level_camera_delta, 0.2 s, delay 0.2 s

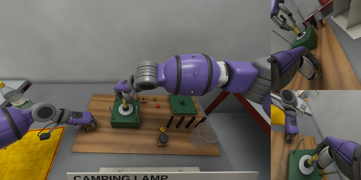R -51 396 303, 1 100 1, -77 0 64, 13, tips 16 30 124, 24 58 125, 5 58 124, -10 43 56. L -236 532 228, 0 100 0, -94 0 -34, 15, tips 15 -28 124, 24 -59 126, 6 -56 126, -10 -42 57. Base. Head 0 47. Camera 1288, 0 73 68, 100 0 0

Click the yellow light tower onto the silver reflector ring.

R501514500499500499487t502528489i497488496m500489496r500500500 L500500501500500500485t502481494i498510497m499510495r500500500
